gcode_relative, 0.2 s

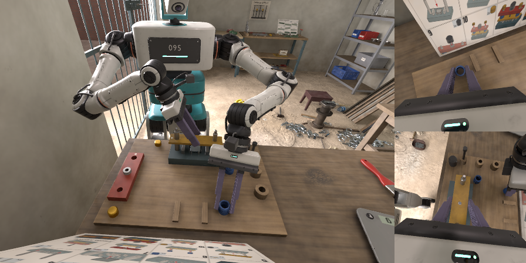R 418 70 987, 7 49 -87, 99 -13 0, 50. L 644 136 919, 46 -16 -87, -34 -94 0, 31. Base. Camera 920 21 1390, -80 8 -60, 8 100 3

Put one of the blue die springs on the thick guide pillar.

T1 G91 G1 X0.0 Y0.0 Z-16.9 A0.0 B0.0 C0.0 S37.6
T2 G91 G1 X0.0 Y0.0 Z0.0 A0.0 B0.0 C0.0 S20.0
